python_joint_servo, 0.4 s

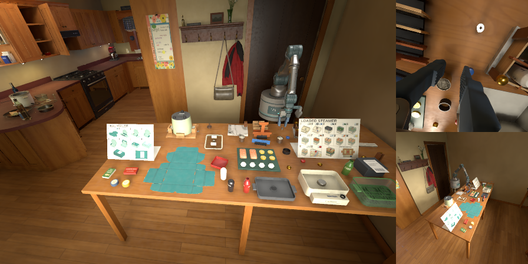R joints -10 38 115 0 27 -2, 516 85 902, 1 0 -100, -21 98 0, 35. Torso joints 244. Base. Camera 1998 -74 1730, -76 -36 -55, -38 92 -7
arm.servo_j([-0.174, 0.662, 2.001, 0.001, 0.469, -0.035])
arm.gripper.move(0.035)
torso.move(0.244)
base.move(0.000, 0.000, 0.000)

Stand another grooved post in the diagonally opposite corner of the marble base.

arm.servo_j([-0.195, 0.644, 2.001, 0.001, 0.487, -0.013])
